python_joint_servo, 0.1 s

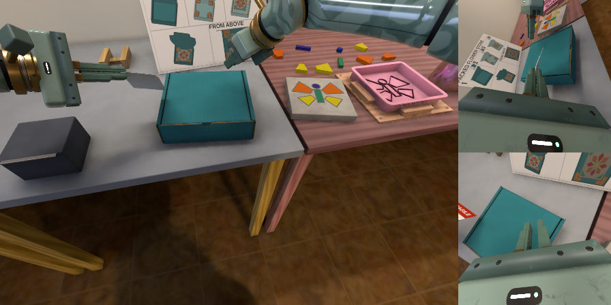R joints 117 18 -104 71 -94 48 -6, 722 -6 129, 46 49 -74, 72 -69 0, 13. L joints 133 72 -122 114 -41 22 -112, 586 214 179, 54 -76 -36, -66 -11 -74, 0. Torso joints 184. Base. Head 0 52. Camera 214 0 408, 61 0 -79, 0 -100 0
right.servo_j([2.038, 0.316, -1.816, 1.233, -1.633, 0.838, -0.105])
right.gripper.move(0.013)
left.servo_j([2.313, 1.251, -2.133, 1.984, -0.714, 0.379, -1.961])
left.gripper.move(0.000)
torso.move(0.184)
base.move(0.000, 0.000, 0.000)
head.move(0.002, 0.908)

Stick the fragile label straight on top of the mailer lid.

right.servo_j([2.038, 0.317, -1.815, 1.234, -1.633, 0.837, -0.105])
left.servo_j([2.251, 1.091, -2.100, 1.933, -0.671, 0.249, -1.888])
